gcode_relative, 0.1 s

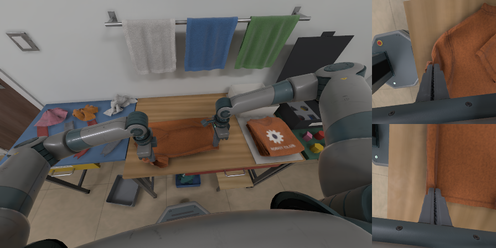R 460 -235 35, -10 0 -100, 99 -4 -10, 2. L 417 107 66, -6 0 -100, 100 -5 -6, 2. Base. Camera 129 -13 685, 60 -10 -79, -17 -99 0

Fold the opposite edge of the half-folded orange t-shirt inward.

T1 G91 G1 X3.0 Y-0.4 Z1.8 A0.1 B1.6 C0.0 S0.0
T2 G91 G1 X7.5 Y-0.9 Z8.4 A-0.2 B1.7 C-0.1 S0.0
